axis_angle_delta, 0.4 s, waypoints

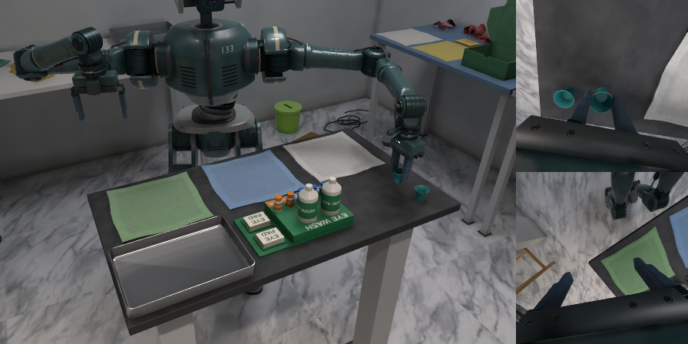R 289 -301 1025, 0 1 -100, 0 100 1, 110. L 417 543 860, 0 1 -100, -94 -35 0, 36. Base. Camera 1494 45 1575, -84 6 -54, 8 100 -1

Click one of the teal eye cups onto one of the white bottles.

right position: 0.0 0.0 0.0
left position: 5.5 -10.2 11.2; gripper: 2.8
